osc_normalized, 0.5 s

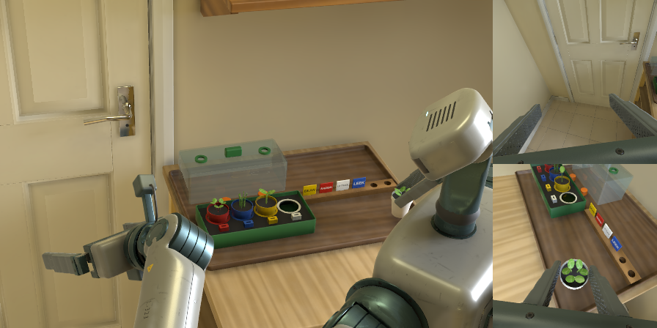R 354 -551 98, 57 25 -78, 40 -92 0, 53. L 481 345 442, 82 -18 -53, -25 -97 -6, 128. Base. Camera -249 1006 1248, 47 -69 -56, -81 -59 5

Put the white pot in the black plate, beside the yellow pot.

[0.630, 0.416, 0.115, 0.000, 0.000, 0.000, 0.21, 0.006, -0.001, -0.002, 0.000, 0.000, 0.000, -1.00, 0.000, 0.000, 0.000]
